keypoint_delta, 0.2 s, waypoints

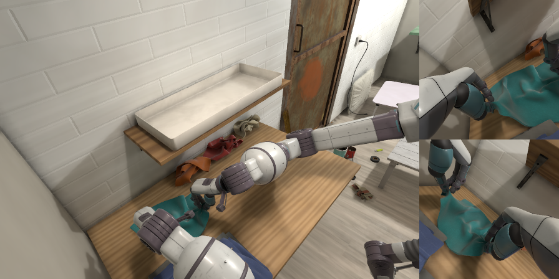R -106 753 558, -11 99 7, -83 -13 54, 3, tips 22 50 152, 29 73 154, 6 74 153. L -276 723 432, -14 99 7, 67 15 -72, 0, tips 23 -53 151, 30 -72 155, 6 -65 152. Base. Camera 844, -7 61 79, 99 11 0

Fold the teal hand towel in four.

R518483511489498508496498503t504528487i500479492m500491496 L516485506490498501489497500t502474488i499523490m500505497 B500500500
